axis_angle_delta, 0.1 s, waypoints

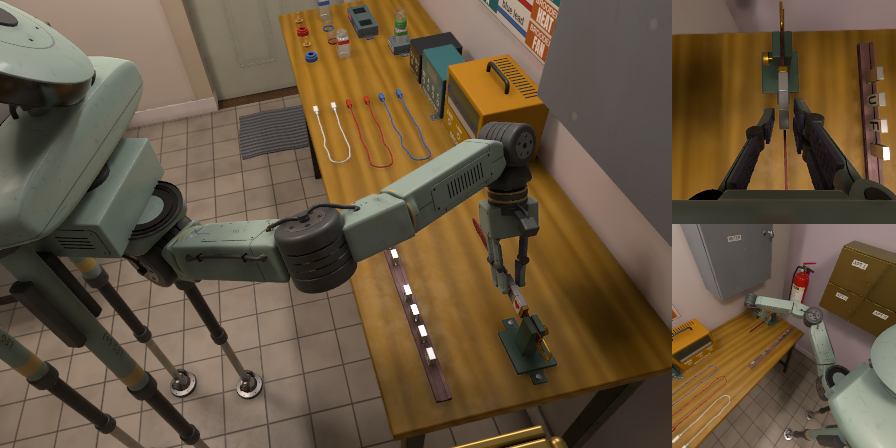R 848 15 935, 12 -44 -89, -96 -27 0, 24. Base. Camera 658 -500 1662, -14 65 -75, 99 11 -9

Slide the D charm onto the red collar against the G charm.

position: 0.0 0.1 0.8; rotation: -0.17 -0.28 0.94 0.5; gripper: 2.5
base: 0.0 0.0 0.0
